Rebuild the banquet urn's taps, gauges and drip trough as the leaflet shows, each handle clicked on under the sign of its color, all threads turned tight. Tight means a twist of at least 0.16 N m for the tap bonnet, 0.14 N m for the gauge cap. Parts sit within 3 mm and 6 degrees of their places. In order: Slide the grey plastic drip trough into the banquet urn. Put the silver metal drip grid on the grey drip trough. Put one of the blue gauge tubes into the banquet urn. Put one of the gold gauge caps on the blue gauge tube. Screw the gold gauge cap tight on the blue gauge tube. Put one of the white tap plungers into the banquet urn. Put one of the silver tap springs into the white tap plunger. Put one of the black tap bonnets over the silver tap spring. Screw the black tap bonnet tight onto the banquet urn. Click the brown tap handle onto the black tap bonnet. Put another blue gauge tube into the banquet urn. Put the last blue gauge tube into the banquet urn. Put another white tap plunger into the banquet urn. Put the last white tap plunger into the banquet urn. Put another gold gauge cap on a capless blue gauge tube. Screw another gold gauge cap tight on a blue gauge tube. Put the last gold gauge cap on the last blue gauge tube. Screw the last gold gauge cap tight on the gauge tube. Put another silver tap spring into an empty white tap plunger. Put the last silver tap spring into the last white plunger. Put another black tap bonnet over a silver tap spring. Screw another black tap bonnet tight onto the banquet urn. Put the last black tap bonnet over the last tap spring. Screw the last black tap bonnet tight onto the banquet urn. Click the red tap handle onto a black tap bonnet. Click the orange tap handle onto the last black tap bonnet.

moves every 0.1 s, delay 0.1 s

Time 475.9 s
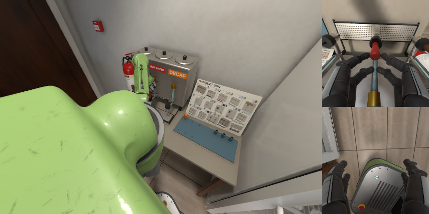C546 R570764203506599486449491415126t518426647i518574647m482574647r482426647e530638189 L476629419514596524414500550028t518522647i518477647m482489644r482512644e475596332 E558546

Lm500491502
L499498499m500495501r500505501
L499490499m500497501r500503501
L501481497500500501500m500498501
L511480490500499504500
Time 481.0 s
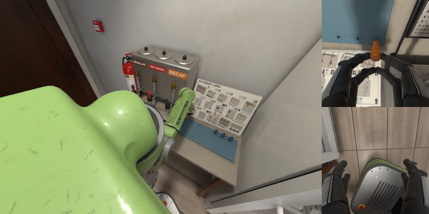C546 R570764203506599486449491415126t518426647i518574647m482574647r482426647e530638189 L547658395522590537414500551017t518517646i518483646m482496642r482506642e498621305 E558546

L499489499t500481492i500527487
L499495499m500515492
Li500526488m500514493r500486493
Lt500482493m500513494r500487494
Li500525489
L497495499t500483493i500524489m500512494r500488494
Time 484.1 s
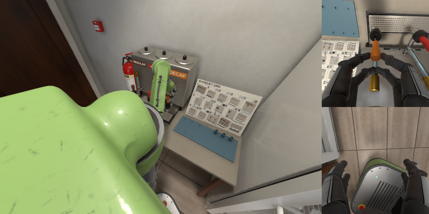C546 R570764203506599486449491415126t518426647i518574647m482574647r482426647e530638189 L510621398522590537414500551018t519517646i518483647m482495643r482507643e487607311 E558546

L500509498
L500507498
L500505499
L500505499
hold
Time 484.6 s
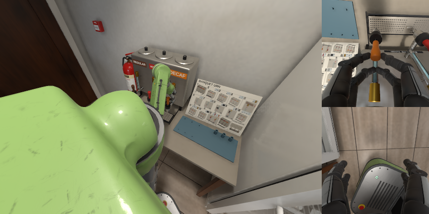C546 R570764203506599486449491415126t518426647i518574647m482574647r482426647e530638189 L511626398522590537414500551018t519517646i518483647m482495643r482507643e487609310 E558546

hold
hold
L499503499
L499507499
L500508499
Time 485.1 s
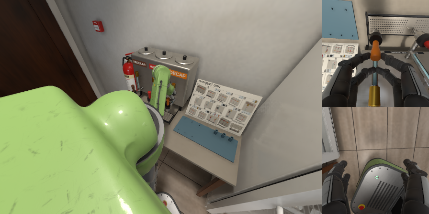C546 R570764203506599486449491415126t518426647i518574647m482574647r482426647e530638189 L510628398522590537414500551018t519517646i518483647m482495643r482507643e487610309 E558546

L500506499
L500506499
L499508499i501521492m500509496r500491496
L500510499t500485494i501522491m500510495r500490495
L500512500i501522491
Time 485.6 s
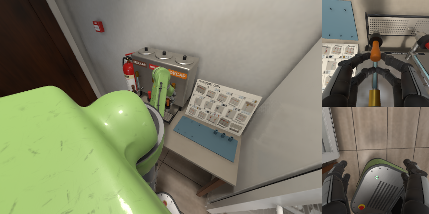C546 R570764204506599486449491415126t518426647i518574647m482574647r482426647e530638189 L511629399522590538414499551018t518517646i518483646m482495643r482507643e487612309 E558546

L500514500t500484494i501523491m500511495r500489495
L500514501i500523490
L500511501i500524490m500512494r500488494
L500507501m500511494
L500503501
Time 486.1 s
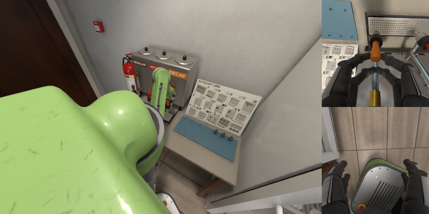C546 R570764204506599486449491415126t518426647i518574647m482574647r482426647e530638190 L511630399522590538414499551018t518517646i518483646m482496643r482507643e487612310 E558546

L500500501
L500497500
L500495499
L500495499i500523491m500510495r500489495
hold
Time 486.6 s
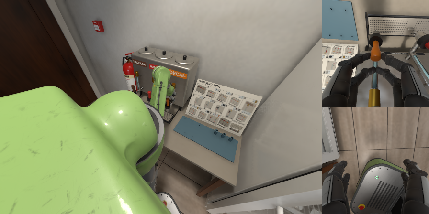C546 R570764203506599486449491415126t518426647i518574647m482574647r482426647e530638188 L511629398521590537414500551018t518517647i518483646m482496642r482507643e487611309 E558546

Lt500485494i500521491m500509496r500490496
Lm500508496r500491496
Lt500489496i500515494m500506497r500494497
Lt500496499i500505498m500502499r500498499
Lt500501500i500499500m500500499r500501500
Lt500501500i500499500m500499500r500501500
Lt500502500i500499500m500498500r500502500
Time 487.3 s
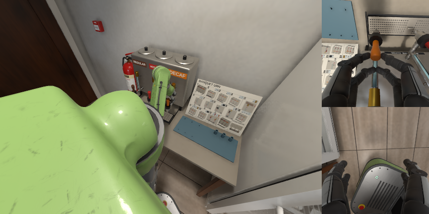C546 R570764203506599486449491415126t518426647i518574647m482574647r482426647e530638188 L511628398522590537414500551021t518519647i518481647m482494643r482508644e487611309 E558546

Lt500502500i500498500m500498500r500502500
Lt500505500i500495500m500492501r500508501
Lm500487503r500511502
Lt500502499m500487503r500511502
Lm500490503r500508502
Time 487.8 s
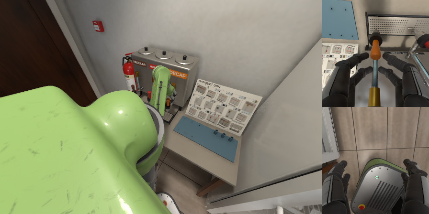C546 R570764203506599486449491415126t518426647i518574647m482574647r482426647e530638189 L511628398522590537414500551031t518524647i518477647m482485645r482517645e487611309 E558546

Lm500494501
Lr500503501
L499497499m500498500
L499491499
L498484498500500499500t500502500i500498499m500498500r500502500
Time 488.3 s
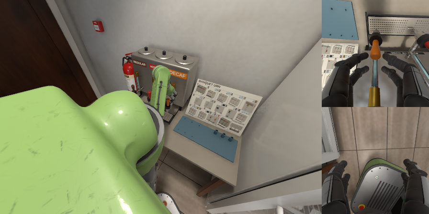C546 R570764203506599486449491415126t518426647i518574647m482574647r482426647e530638189 L510627398522590537414500551031t518524646i518476647m482477646r482523647e487610309 E558546

L491483492499500497500m500498500
L482488485498500495500i500499500
L471499479499500497500r500501500
L463509476500500501500
L459516475500500503500
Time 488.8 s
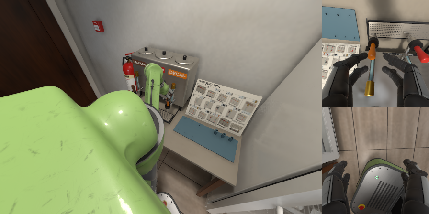C546 R570764203506599486449491415126t518426647i518574647m482574647r482426647e530638189 L502623392526590536414504551035t518525646i518475647m482475646r482525647e484608306 E558546

L459520476499500504500t500503500i500497500m500497500r500503500
L459522478497500504500t500509500i500491500m500491500r500509500
L459523479496500504500t500514500i500486500m500486500r500514500
L461523481496500503500t500516500i500483500m500483500r500517500
L465521482496501503500t500517500i500482500m500482500r500518500
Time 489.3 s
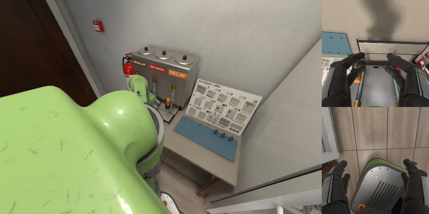C546 R570764203506599486449491415126t518426647i518574647m482574647r482426647e530638189 L481634380520592534414501550055t518536646i518465647m482465647r482535647e479614294 E558546

L471518485t500514500i500485500m500485500r500515500
L477514488498500502500
L484510491
L489506494
hold
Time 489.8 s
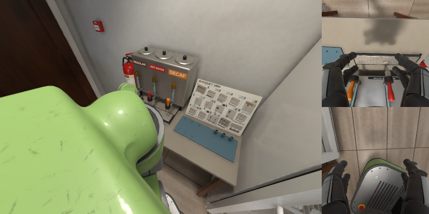C546 R570764203506599486449491415126t518426647i518574647m482574647r482426647e530638189 L468642374518594530414501551089t518553646i518448647m482448647r482552647e478617290 E558546

L498500499
hold
hold
hold
hold
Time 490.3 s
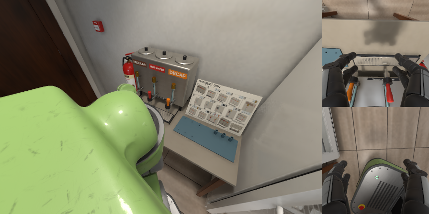C546 R570764203506599486449491415126t518426647i518574647m482574647r482426647e530638189 L467642374518594530414500551089t518553646i518448647m482448647r482552647e477617289 E558546

hold
hold
hold
hold
hold
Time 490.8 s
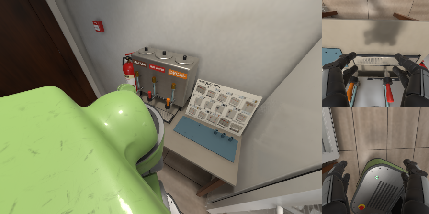C546 R570764203506599486449491415126t518426647i518574647m482574647r482426647e530638189 L467642374518594530414500551089t518553646i518448647m482448647r482552647e477617289 E558546

done
